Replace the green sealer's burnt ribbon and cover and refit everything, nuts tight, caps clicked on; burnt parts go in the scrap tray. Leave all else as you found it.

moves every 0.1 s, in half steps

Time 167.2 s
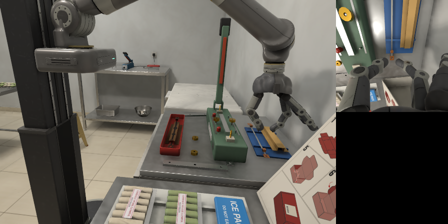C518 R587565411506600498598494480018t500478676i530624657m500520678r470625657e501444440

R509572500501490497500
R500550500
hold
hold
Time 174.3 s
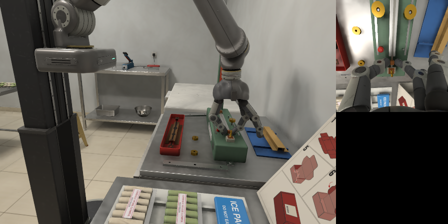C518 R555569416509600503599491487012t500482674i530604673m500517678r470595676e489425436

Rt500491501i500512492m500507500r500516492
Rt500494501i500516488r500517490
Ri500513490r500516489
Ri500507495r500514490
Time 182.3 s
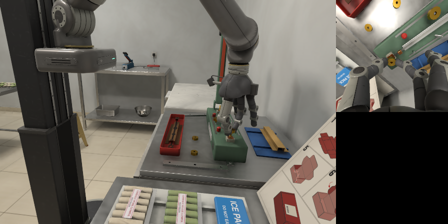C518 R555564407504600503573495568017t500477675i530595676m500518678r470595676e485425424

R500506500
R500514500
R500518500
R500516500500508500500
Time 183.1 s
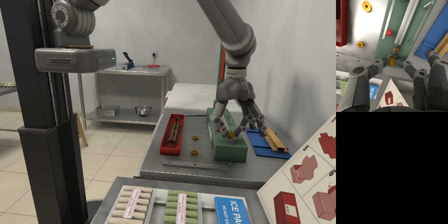C518 R555567407505600501600495507019t500477675i530595676m500519678r470595676e489426432

R500498500500568504500t500498500m500502500
R500494500499526507500t500501500i500530481m500498499r500530481
R502490499499506507500t500506499i500526484m500490497r500526484
R502486499500504504500t500510497i500510493m500483494r500510493
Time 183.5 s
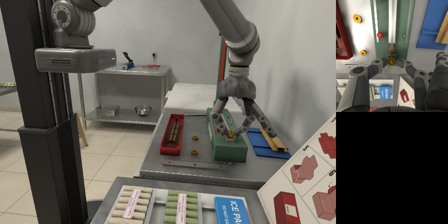C518 R555566407501600500599499485018t500477676i530618663m500519677r470618662e491427438

R500490500t500511496i500494504m500482493r500494504
R500496500501500502500t500509497i500492506m500487495r500492506
Rt500504499i500492505m500493498r500492505
Ri500492505m500492497r500492505
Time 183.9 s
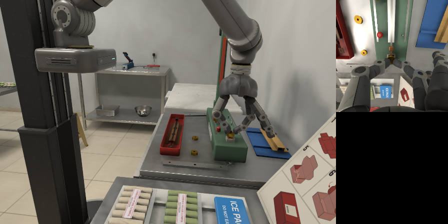C518 R555565407500600500599500484005t500484673i530608669m500513676r470608669e491427438

Rt500503499i500492504m500490496r500493504
R496506502t500504499i500492504m500489496r500492504
R496508502500508500500i500493504m500488495r500493504
R496508500500548500500i500494503r500494503
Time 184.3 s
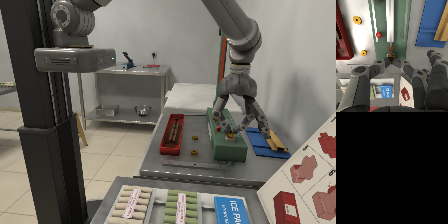C518 R555565407501600500597499477005t500484673i530599674m500512676r470599674e491427438

R496510500501592502500r500495502
R496510502501612502500i500497501
R496510502500614500500i500498501r500498501
R496510502500614500500
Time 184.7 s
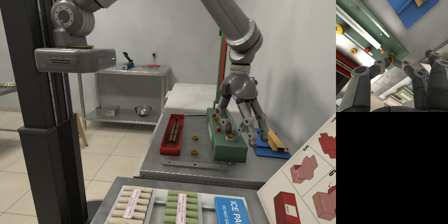C518 R555565406501600500549500413005t500484673i530595676m500512676r470595676e494428446

R496510502501616502500
R497510504501616502500
R498510505500614500500
R498510505498614501500
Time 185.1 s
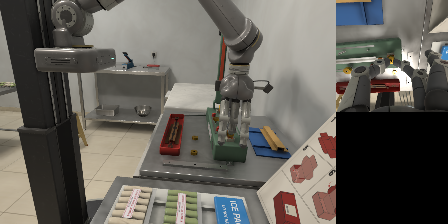C518 R554565406501600500464500407005t500484673i530595676m500512676r470595676e497432456

R500510504501614502500
R500510504500614500500
R502510504500616500500
R503510505500616500500
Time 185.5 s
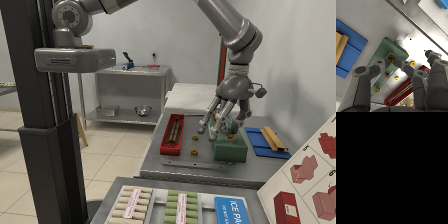C518 R554565407500600500409500458005t500484673i530595676m500512676r470595676e500438466

R504510503500614500500
R503510501500614500500
R503508501500614500500
R503508501500612500500
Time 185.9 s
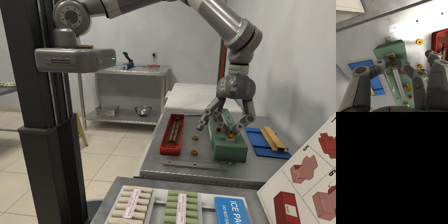C518 R554565407500600500409500542005t500484673i530595676m500513676r470595676e503446476

R503510501500606500500
R504508498500568500500e508538523
R502508499500524500500
hold
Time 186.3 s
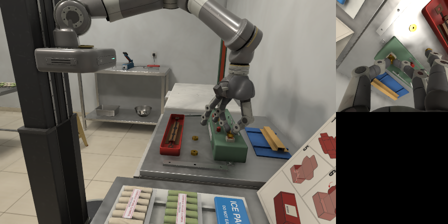C518 R554565408500600500442500582005t500484673i530595676m500513676r470595676e504453481

hold
R501500497i500502499m500489496r500502499
R501494497500492500500t500496502i500530481m500502501r500530481
R501492497500454500500t500500501i500526484m500496499r500526484
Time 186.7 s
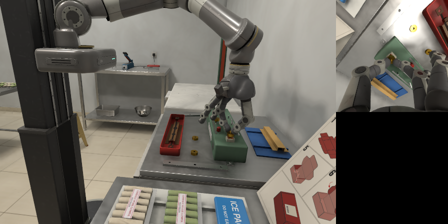C518 R555564408500600500436500577006t500483674i530612667m500513676r470612667e504452481

R501494497500414500500t500497502i500516489m500505502r500516489
R499498498500394500500i500508493r500506495
R499500498500388500500m500505502r500505496
R500500500500388500500r500507493
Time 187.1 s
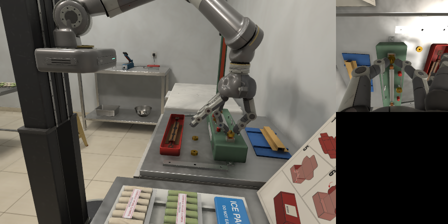C518 R554564407500600500400500507012t500482675i530624657m500517678r470622660e502443473

R500500500500388500500r500504497
R500500500500388500500
R502500499500388500500
R501500497500388500500
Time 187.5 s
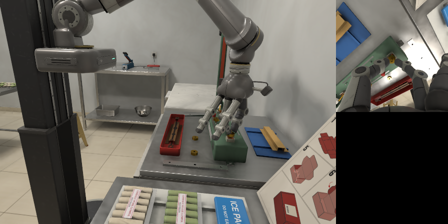C518 R555564407500600500431500428012t500481676i530625657m500517678r470625657e499436464

R499498498500388500500
R500498500500388500500
R500500500500388500500
R500500500501388502500
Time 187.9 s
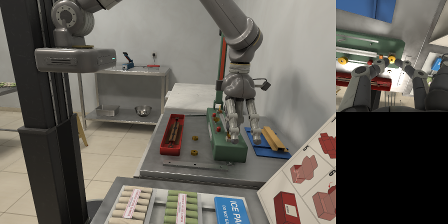C518 R555564407500600499500499400012t500481676i530625657m500517678r470625657e496430454

R500500500501388502500
R503500501502388499500
R501500502502390499500
R500500500500390500500
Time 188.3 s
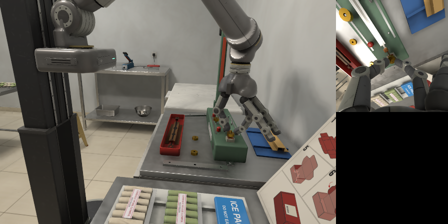C518 R555564407500600500576500435012t500481676i530625657m500517678r470625657e493427443

R500500500500388500500
R500500500500388500500
R498500501500388500500
R498500501501388502500
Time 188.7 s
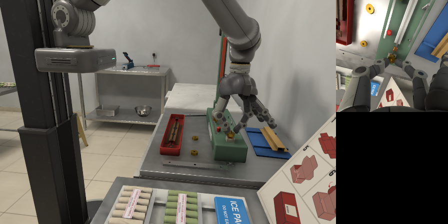C518 R555564407500600500596500527012t500481676i530625657m500517678r470625657e489426434

R498502501500394500500
R500508500500432500500
R500514500500482500500
R501510502500542500500e513506520
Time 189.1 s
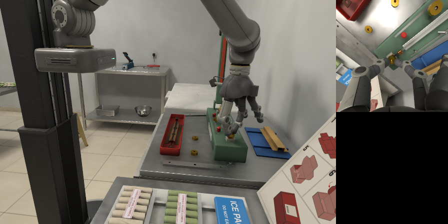C518 R555565407500600500578500563012t500481676i530625657m500517678r470625657e488427428

R500506500500590500500e516504539
R500508500500610500500
R500506500500616500500
R498506501500616500500
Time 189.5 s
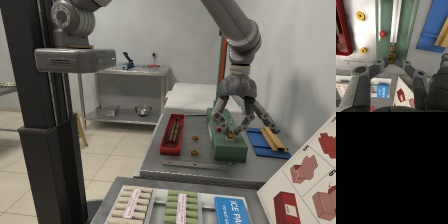C518 R555565407500600500598500482013t500481676i530625657m500517678r470625657e491427437

R498506501500616500500
R500506500500616500500
R500506500500616500500t500499501
R500506500500616500500
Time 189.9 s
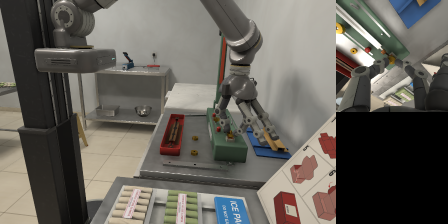C518 R555565407500600500559500419013t500481676i530625657m500517678r470625657e494429446

R500506500500616500500
R498506501500616500500
R498506501500616500500
R500506500500614500500
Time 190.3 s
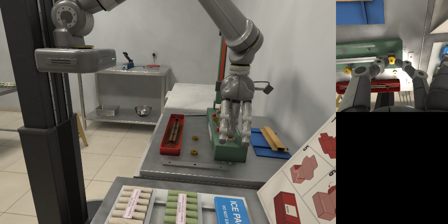C518 R555565407500600500475500403013t500481676i530625657m500517678r470625657e497432456

R500506500500614500500
R500506500498616501500
R500506500498616501500
R501506502498616501500
